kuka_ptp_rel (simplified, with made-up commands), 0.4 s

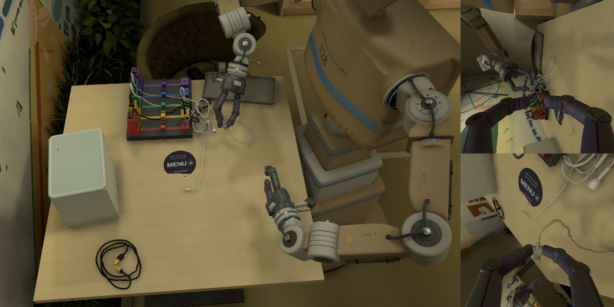R joints 66 33 -67 125 -58 -38 -48, 420 -33 120, 48 61 -63, -72 -14 -68, 8, tips 0 -12 145, 0 12 146. L joints 75 63 -93 96 -25 54 47, 374 186 137, -8 -96 -26, 4 25 -97, 18, tips 0 18 130, 0 -17 130. Torso joints 400. Base. Camera 685 730 1124, -20 -53 -82, -94 34 1

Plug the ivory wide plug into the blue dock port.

R: PTP_REL {A1 -1.70, A2 7.44, A3 -1.20, A4 6.41, A5 4.70, A6 -16.52, A7 -23.05}
R: GRIP(0.0)
L: PTP_REL {A1 -0.03, A2 0.01, A3 -0.09, A4 -0.22, A5 -0.04, A6 0.21, A7 -0.19}
L: GRIP(18.0)
